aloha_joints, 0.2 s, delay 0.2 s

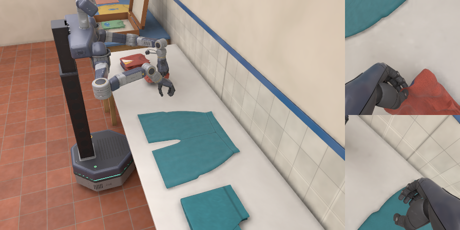R joints 94 89 -88 110 83 -56 12, 437 -383 163, 0 0 -100, 100 10 0, 31, tips 15 24 124, 21 70 125, 4 70 125, -13 70 122, -27 72 110. L joints -2 75 -68 60 70 -93 -34, 504 -34 101, 0 49 -87, 1 87 49, 0, tips 17 -44 122, 21 -59 125, 3 -56 124, -12 -53 122, -28 -54 109. Torso joints 542. Base. Camera -56 -1881 1226, 27 74 -62, 94 -33 1
[-0.029, 1.309, -1.195, 1.042, 1.226, -1.632, -0.590, 0.00, 0.017, -0.044, 0.122, 0.021, -0.059, 0.125, 0.003, -0.056, 0.124, -0.012, -0.053, 0.122, -0.028, -0.054, 0.109, 1.639, 1.561, -1.528, 1.912, 1.451, -0.978, 0.211, 0.33, 0.015, 0.024, 0.124, 0.021, 0.070, 0.125, 0.004, 0.070, 0.125, -0.013, 0.070, 0.122, -0.027, 0.072, 0.110, 0.542, 0.000, 0.000, 0.000]

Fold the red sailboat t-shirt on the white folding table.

[0.029, 1.314, -1.153, 1.103, 1.253, -1.650, -0.596, 0.00, 0.017, -0.057, 0.117, 0.020, -0.048, 0.121, 0.004, -0.051, 0.122, -0.012, -0.053, 0.122, -0.028, -0.054, 0.109, 1.639, 1.562, -1.528, 1.911, 1.451, -0.978, 0.210, 0.33, 0.015, 0.023, 0.124, 0.021, 0.070, 0.125, 0.004, 0.070, 0.125, -0.013, 0.070, 0.121, -0.027, 0.072, 0.110, 0.542, 0.000, 0.000, 0.000]
